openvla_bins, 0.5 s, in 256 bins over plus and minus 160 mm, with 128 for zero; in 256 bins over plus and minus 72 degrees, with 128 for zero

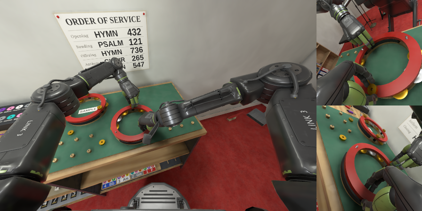R -52 124 518, 0 67 74, -80 -44 40, 21, tips 15 28 124, 23 65 125, 6 64 125, -10 43 56, -22 42 51. L -157 -8 622, -1 70 71, -75 -48 46, 22, tips 15 -28 125, 24 -65 125, 6 -65 125, -10 -43 56, -22 -42 51. Base. Head 0 46. Camera 515, 0 -70 -72

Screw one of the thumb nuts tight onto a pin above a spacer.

128 128 128 128 128 128 17 128 128 128 128 128 128 128 129 129 128 128 128 128 128 128 127 129 128 129 59 59 91 129 133 128 128 125 128 128 124 128 128 130 133 128 130 133 128 128 128 128 128
